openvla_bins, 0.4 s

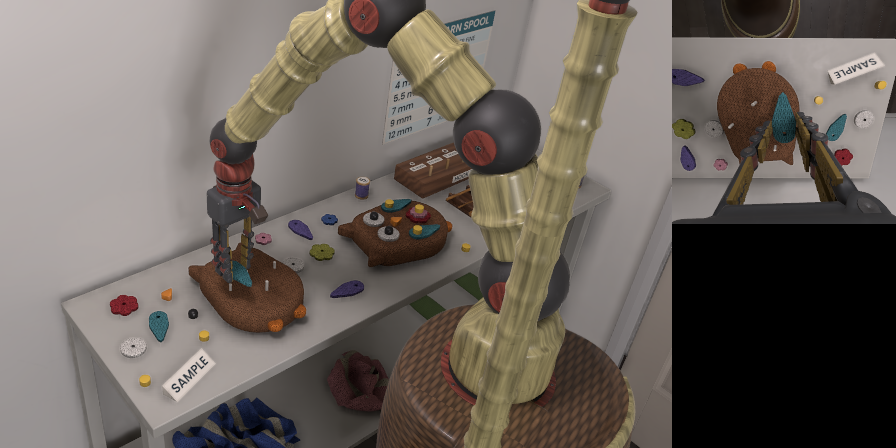R -198 78 1481, -7 81 59, -74 35 -57, 38. Base. Camera 1085, 7 -80 -59

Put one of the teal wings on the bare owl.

127 135 134 128 127 127 72 128 128 128
